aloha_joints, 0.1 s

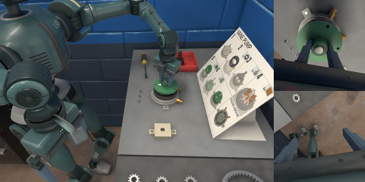R joints -25 128 31 116 -59 76 -139, 385 -287 245, 0 0 -100, 0 -100 0, 110. L joints 94 46 -103 96 92 -79 -64, 485 226 91, 0 -1 -100, 92 -40 0, 37. Torso joints 427. Base. Camera 639 -440 636, -31 69 -66, 93 37 -6
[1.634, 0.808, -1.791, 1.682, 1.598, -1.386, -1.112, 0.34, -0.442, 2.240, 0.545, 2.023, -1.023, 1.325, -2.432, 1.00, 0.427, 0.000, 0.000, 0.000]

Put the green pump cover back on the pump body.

[1.628, 0.808, -1.792, 1.681, 1.593, -1.380, -1.111, 0.01, -0.442, 2.240, 0.545, 2.023, -1.023, 1.325, -2.431, 1.00, 0.427, 0.000, 0.000, 0.000]
